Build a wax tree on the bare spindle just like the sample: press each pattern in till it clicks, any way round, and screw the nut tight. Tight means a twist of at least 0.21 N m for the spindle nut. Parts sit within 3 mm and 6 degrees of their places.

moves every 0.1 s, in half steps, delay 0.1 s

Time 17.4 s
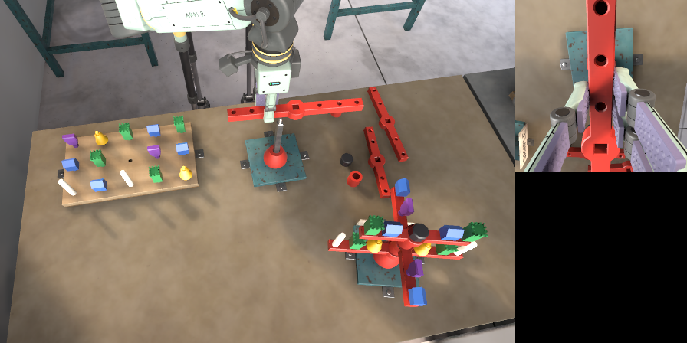C563 R503641356500600500484500599019e436618402

R479508494
R496502499500498500500
R500500500
hold
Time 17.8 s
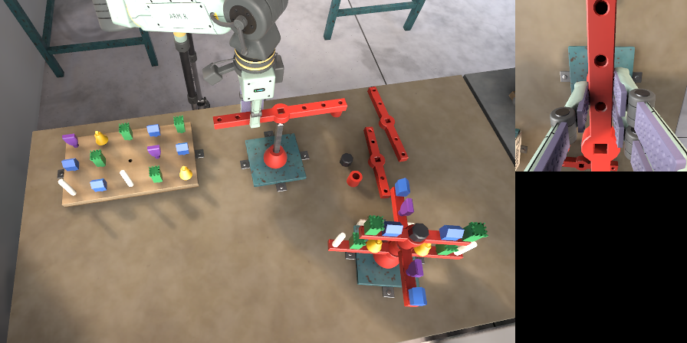C563 R501642355500600500481500598019e434618403

R500508500
R502524501
R502540501
R500546500
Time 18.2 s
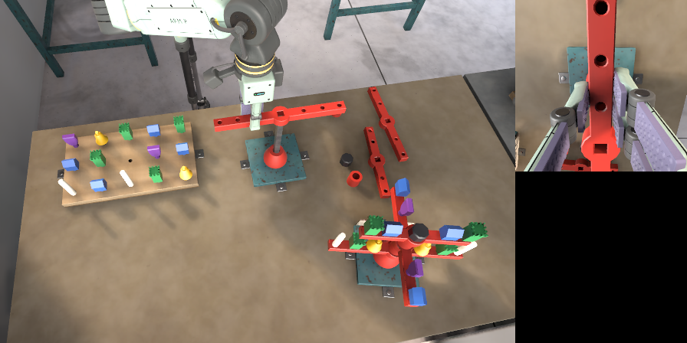C563 R501647355500600500481500598019e433621403

R500558500e484524498
R498576499e479532498
R500588500e477524504
R500594500e477516508
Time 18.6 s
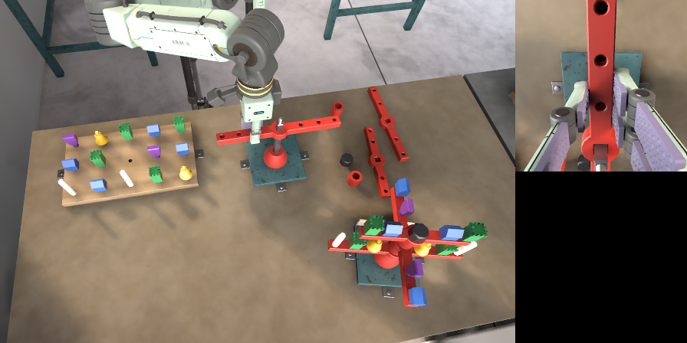C563 R501662355500600500481500598019e429627402

R498578499e483516506
R500558500
R500534500
R500514500
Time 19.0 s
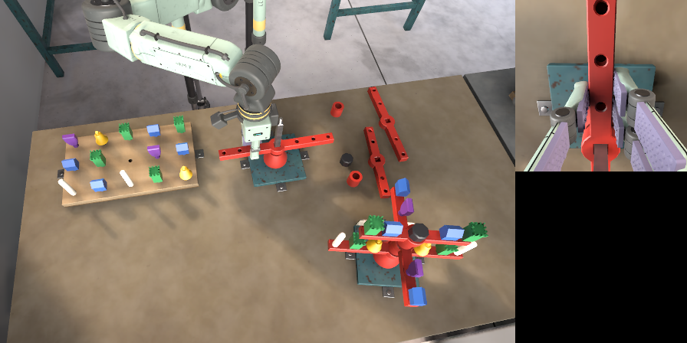C563 R501675355500600500481500598019e426631403

hold
hold
R498500499499500502526
hold
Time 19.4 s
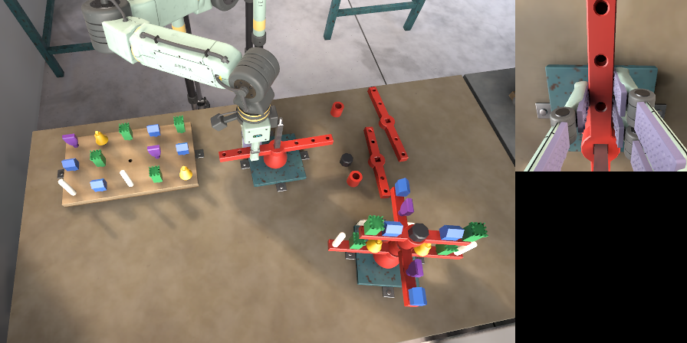C563 R501676355500600500481500598021e426631403

hold
hold
hold
hold
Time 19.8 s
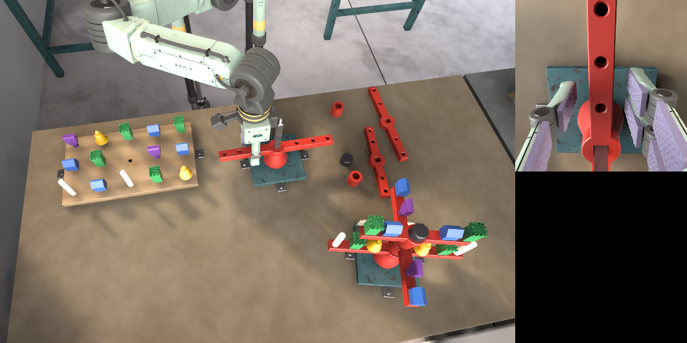C563 R501676355500600500481500598046e426631403

R500488500500502500500
R500468500
R482456495500520500500
R456458487500550500500e484468524
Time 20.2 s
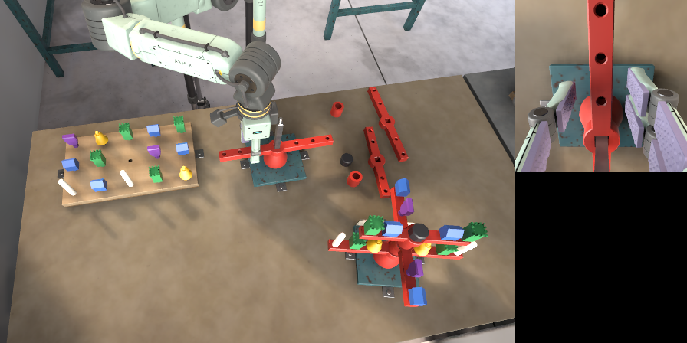C563 R500670355500600499487500599046e426628404

R434466483501574498500e472468534
R424478479501586498500e469474537
R421488478500590500500e471478536
R421492478500590500500e474480533
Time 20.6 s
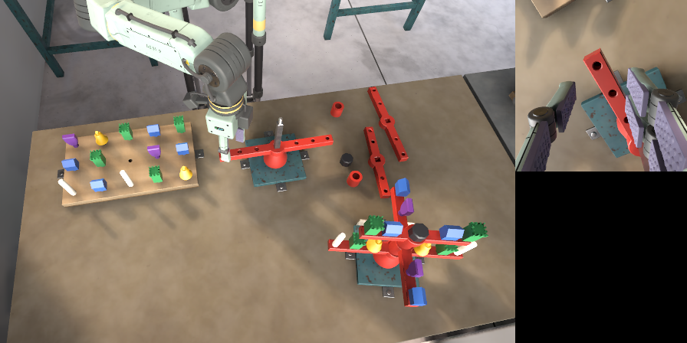C563 R484665351500600500546500589046e420622411

R421494478500592500500e477480532
R421496478500592500500e480482529
R427502478500584500500e484486526
R434508481500572500500e486490520
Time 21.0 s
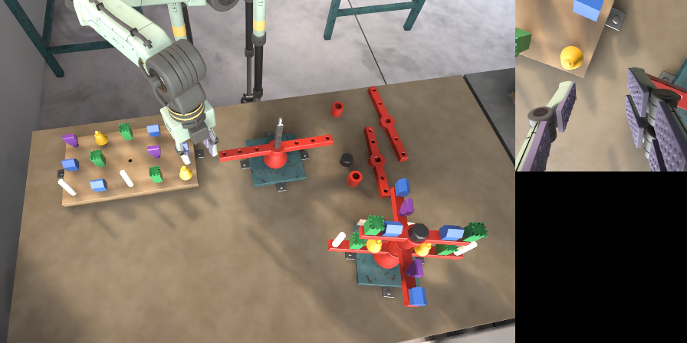C563 R467664346501600500591500541046e415619418

R454510487499552502500
R481506495499524502500
hold
hold
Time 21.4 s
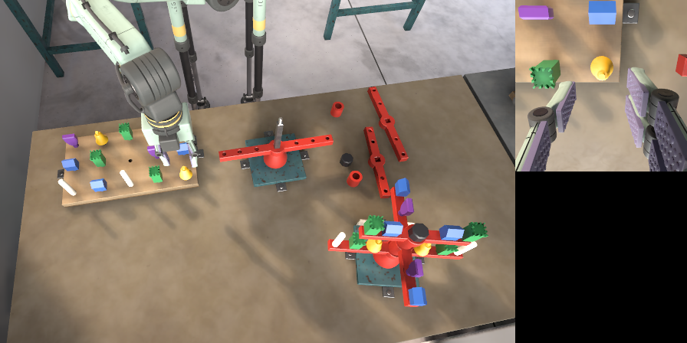C563 R461666344500600500598500518046e414618420

R500524500
R502550501
R500570500e488528498
R500572500e488528498
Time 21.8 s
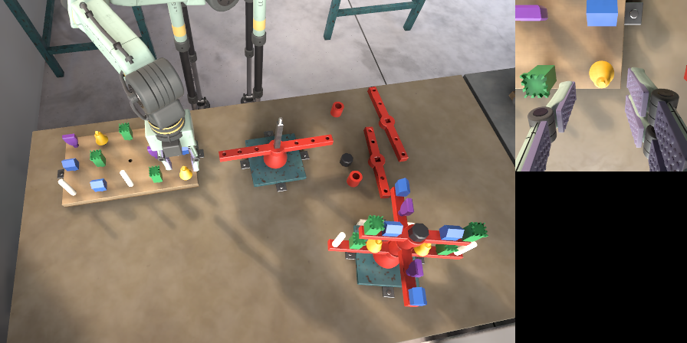C563 R461675344500600500598500518046e412622419

R500558500e491524496
R500542500
R502522501
hold
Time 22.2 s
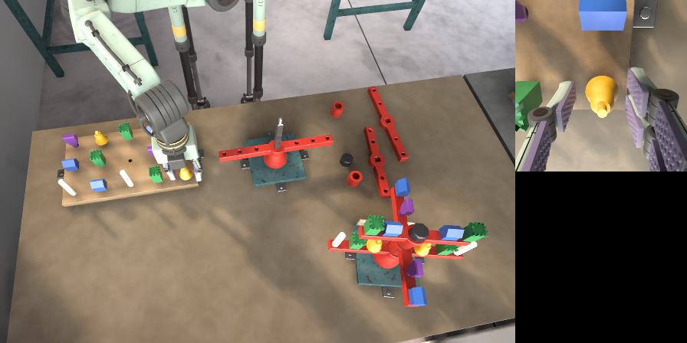C563 R461684344500600500598500518046e410626419

R500498500
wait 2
R500500500
R500500500500500500460
R500500500500500500460
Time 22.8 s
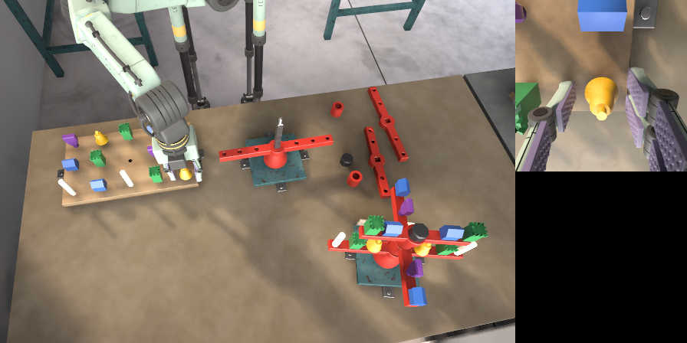C563 R461684344500600500598500518046e410626419

R500500500500500500460
R500500500500500500460
R500500500500500500464
hold
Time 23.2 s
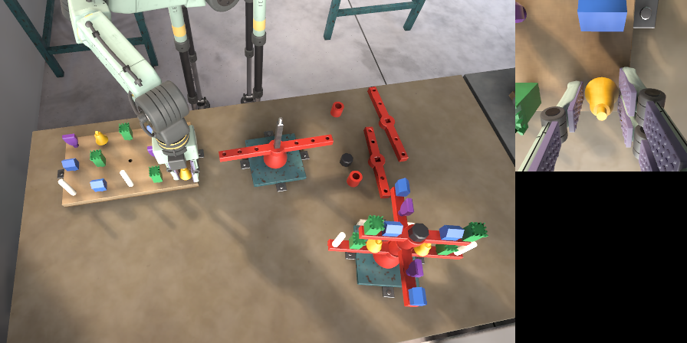C563 R461684344500600500598500518028e410626419

hold
hold
R502486501
R504464501500502500500
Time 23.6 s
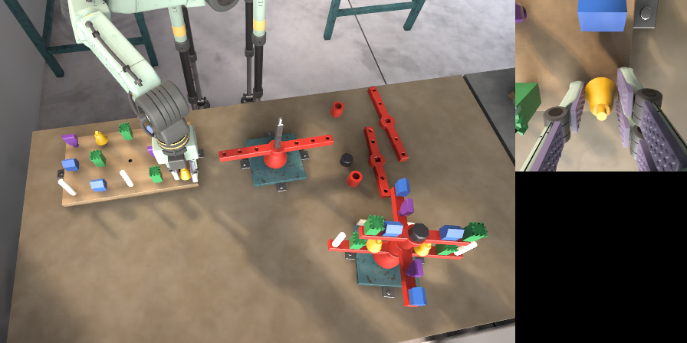C563 R461684344500600500598500518027e410626419

R520438503500514500500
R547418512502534501500e527474487
R573408517502550501500
R588414521500558500500e544470474
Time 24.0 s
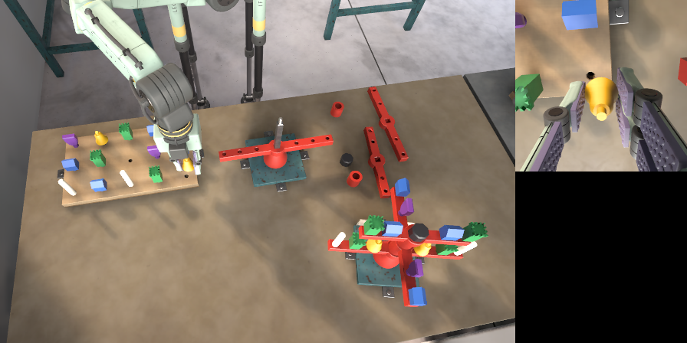C563 R468669346500600500600500501027e416620417

R596418524500564500500e549468474
R600422525500568500500e555472468
R602422524500570500500e565466471
R602428524500570500500e570472469
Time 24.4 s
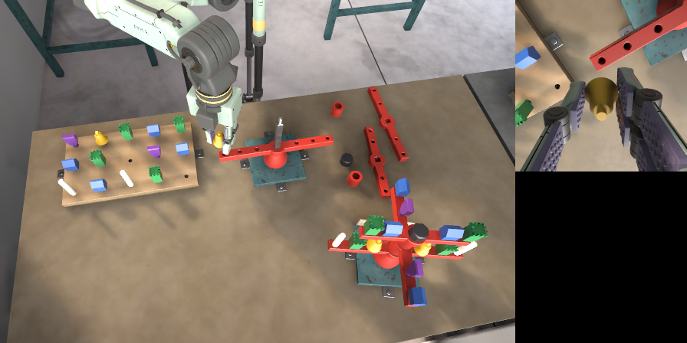C563 R489651351499600500589500454027e428613411

R602430524501572498500e574474469
R604434525501572498500e578476470
R604446525500570500500e580474477
R594466523500566500500e573488477
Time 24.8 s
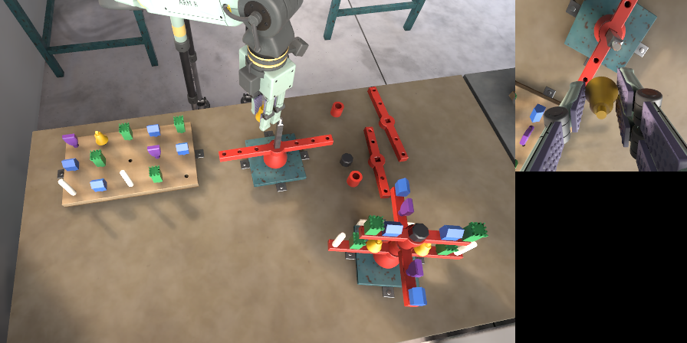C563 R511637357500600500554501416027e445607404

R575506518500554500500e547506479
R550560510500536500500e513522482
R529600507498520499500e488534482
R514620503499510497500e472546483
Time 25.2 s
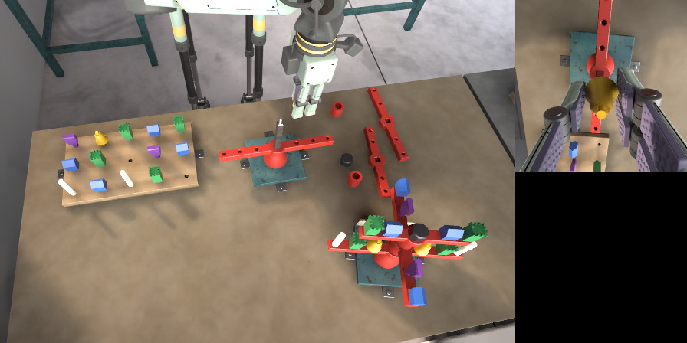C563 R526642360499600500522501402027e450610400

R504612501e472546485
R500588500e479538488
R500554500e488522493
R499524502
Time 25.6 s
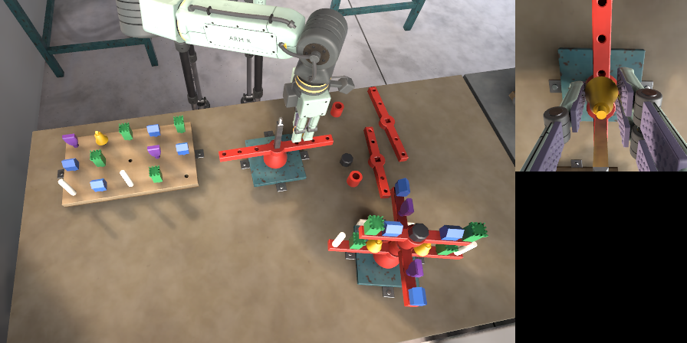C563 R527664360500600500519500402027e446618398

hold
hold
hold
R499514497
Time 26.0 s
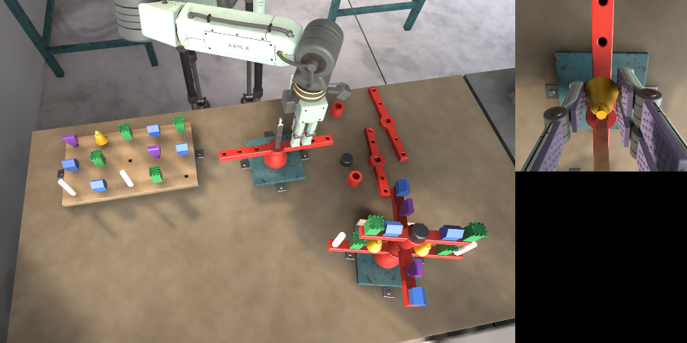C563 R527665360500600500519500402027e446618398

R499532497499500502500
R501540498500500506500
R502536501498500512500
R500522500
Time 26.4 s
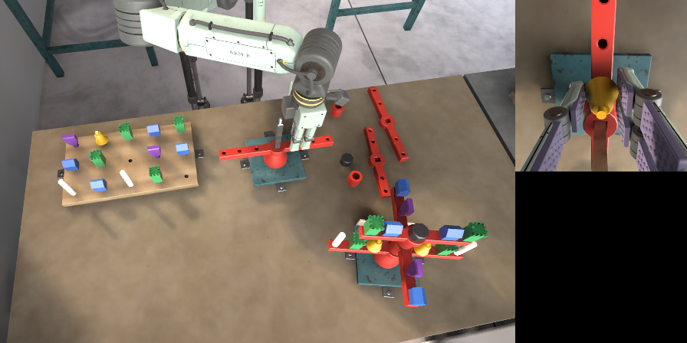C563 R527671360497600500519500402027e447620396

hold
R496508499502502494500
R494500498504502491500
R496498499503500493500
